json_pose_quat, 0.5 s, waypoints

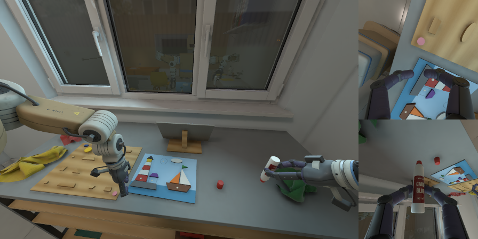R 443 -218 192, 51 48 -71, -68 73 0, 19, tips 0 -18 146, 0 18 146. L 333 301 47, 1 -1 -100, 83 55 0, 18, tips 0 19 129, 0 -16 129. Base. Head 14 31. Camera 117 22 544, 83 21 -52, 25 -97 0
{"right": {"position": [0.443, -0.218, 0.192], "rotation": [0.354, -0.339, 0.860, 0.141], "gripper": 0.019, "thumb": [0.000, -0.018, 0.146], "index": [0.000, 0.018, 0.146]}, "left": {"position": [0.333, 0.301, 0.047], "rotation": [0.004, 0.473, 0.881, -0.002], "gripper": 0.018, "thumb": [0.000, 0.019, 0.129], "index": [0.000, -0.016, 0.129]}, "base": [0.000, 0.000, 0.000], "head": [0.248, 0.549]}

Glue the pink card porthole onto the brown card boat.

{"right": {"position": [0.443, -0.217, 0.192], "rotation": [0.354, -0.339, 0.860, 0.140], "gripper": 0.004, "thumb": [0.000, 0.004, 0.137], "index": [0.000, -0.013, 0.130]}, "left": {"position": [0.310, 0.351, 0.038], "rotation": [0.000, 0.525, 0.851, -0.003], "gripper": 0.021, "thumb": [0.000, 0.019, 0.130], "index": [0.000, -0.019, 0.130]}}
